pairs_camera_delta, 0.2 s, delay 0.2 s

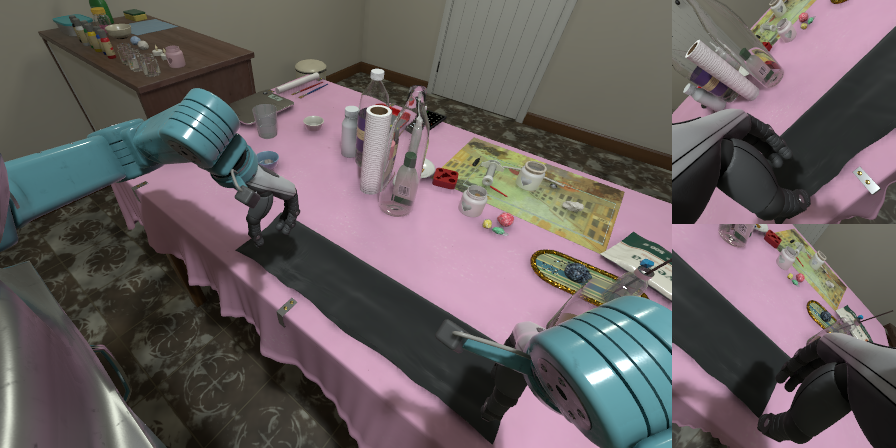R 189 196 382, -15 81 57, 62 -38 69, 41, tips 15 19 125, 21 75 126, 4 75 126. L -109 15 557, -15 81 57, -62 37 -69, 41, tips 15 -19 124, 21 -74 125, 4 -75 125. Camera 541, 2 -71 -70

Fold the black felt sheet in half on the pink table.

done
